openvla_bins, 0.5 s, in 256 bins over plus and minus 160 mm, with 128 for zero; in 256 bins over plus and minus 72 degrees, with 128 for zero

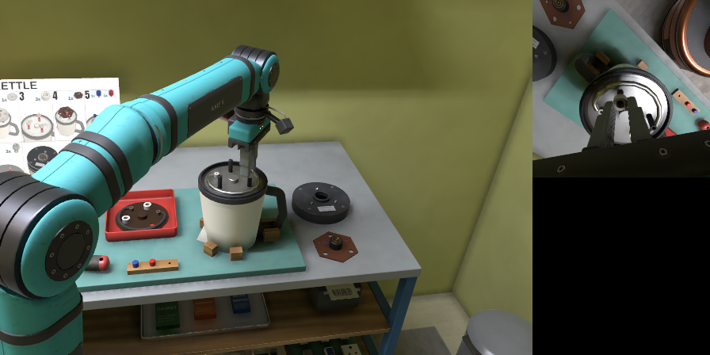R -39 -20 1107, -6 84 54, -40 48 -78, 18. Base. Camera 811, 7 -84 -54

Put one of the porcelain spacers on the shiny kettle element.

127 143 137 128 128 128 31 128 128 128
